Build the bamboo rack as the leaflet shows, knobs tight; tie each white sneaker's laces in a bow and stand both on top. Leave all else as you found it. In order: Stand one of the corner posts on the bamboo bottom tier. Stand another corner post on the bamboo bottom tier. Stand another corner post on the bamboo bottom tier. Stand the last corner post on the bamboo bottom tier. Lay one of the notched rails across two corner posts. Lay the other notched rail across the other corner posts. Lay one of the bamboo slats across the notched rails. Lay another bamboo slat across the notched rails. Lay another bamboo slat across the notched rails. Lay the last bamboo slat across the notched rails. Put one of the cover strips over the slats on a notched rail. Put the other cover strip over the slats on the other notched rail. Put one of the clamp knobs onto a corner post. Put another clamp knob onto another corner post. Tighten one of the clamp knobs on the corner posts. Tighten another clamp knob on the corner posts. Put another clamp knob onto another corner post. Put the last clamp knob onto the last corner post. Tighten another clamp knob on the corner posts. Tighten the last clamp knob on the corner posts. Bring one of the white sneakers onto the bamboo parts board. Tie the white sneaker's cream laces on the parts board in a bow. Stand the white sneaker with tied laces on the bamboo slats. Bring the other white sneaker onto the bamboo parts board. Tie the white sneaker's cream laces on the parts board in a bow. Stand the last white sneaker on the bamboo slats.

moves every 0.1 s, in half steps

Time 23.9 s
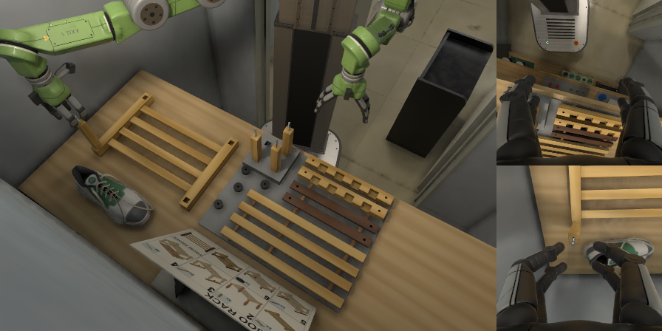C561 R363700406499600500585501447042t518471646i518529647m482529646r482471646e430642446 L561722423500600500596500472126t518574647i518426647m482426647r482574647e602683484

R611498492
R613500491
R611502492
R610502491
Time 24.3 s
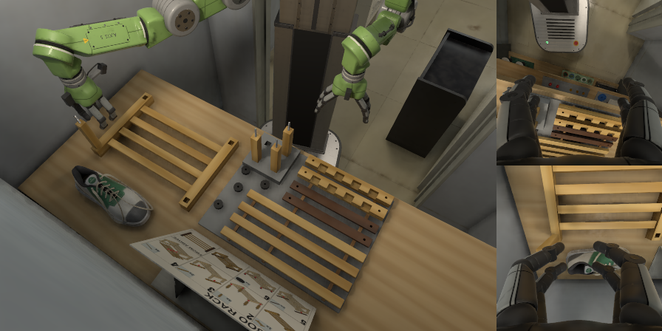C561 R386700403498600500585501447042t518471646i518529647m482529646r482471646e447651450 L561722423500600500596500472126t518574647i518426647m482426647r482574647e602683484

R610504491
R611504488
R611504488
R610502486501502497500e558506520 Le500502500
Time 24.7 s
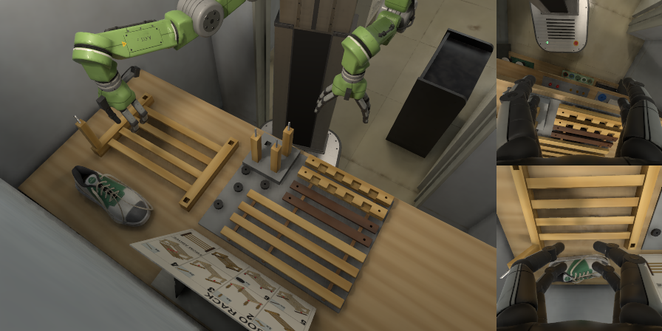C561 R408700400498600500585501447042t518471646i518529647m482529646r482471646e461656454 L561722423500600500596500472126t518574647i518426647m482426647r482574647e602683484

R612502485
R611502483
R609504480
R608504478
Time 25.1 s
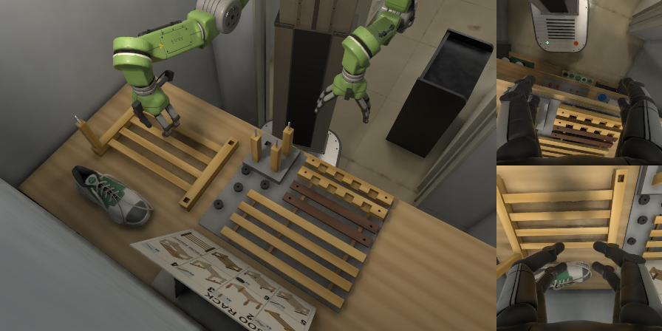C561 R431701396499600500584501446042t518471646i518529647m482529646r482471646e472658459 L561722423500600500596500472126t518574647i518426647m482426647r482574647e602683484

R606502479501500497500
R609502480
R608504482
R610504486
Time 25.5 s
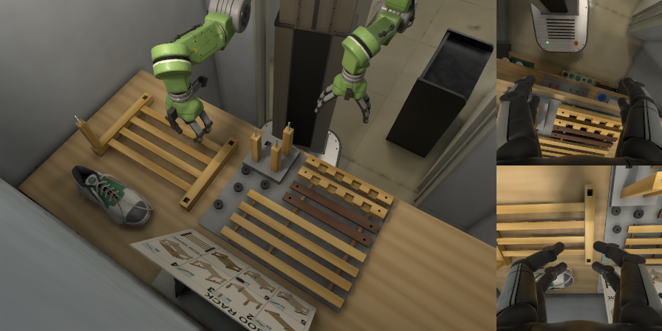C561 R453701391499600500584501446042t518471646i518529647m482529646r482471646e479660460 L561722423500600500596500472126t518574647i518426647m482426647r482574647e602683484

R610502491
R608502496
R608502500
R607502506e522506511
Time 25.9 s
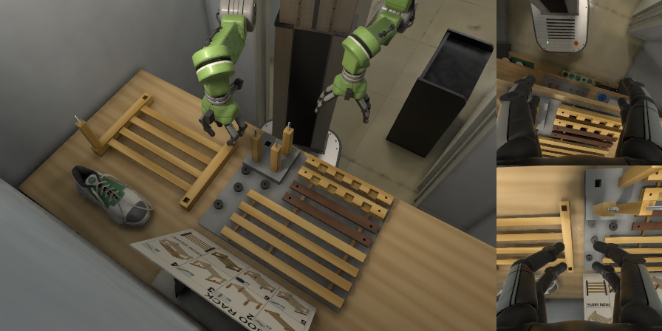C561 R473701389499600500584501446042t518471646i518529647m482529646r482471646e485662462 L561722423500600500596500472126t518574647i518426647m482426647r482574647e602683484

R594504517e518504518
R573502523e513504520
R541502519
hold
